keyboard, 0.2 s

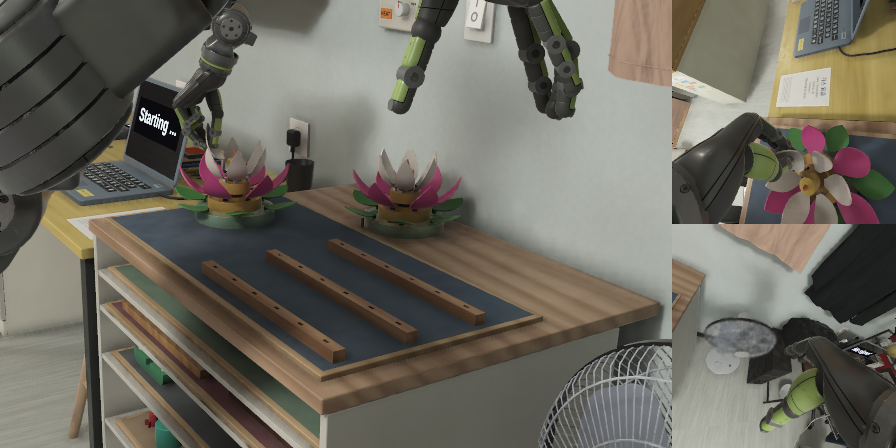R 111 106 680, 0 100 -1, 99 0 17, 96, tips 15 -12 123, 21 106 124, 4 106 125, -13 107 122, -28 104 102. L -220 348 1607, 25 96 -9, 92 -26 -29, 0, tips 16 -39 124, 24 -52 126, 7 -50 125, -10 -43 56, -22 -42 51. Base. Camera 493, 1 29 96, 100 -4 0

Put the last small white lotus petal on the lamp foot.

L> f3 s2
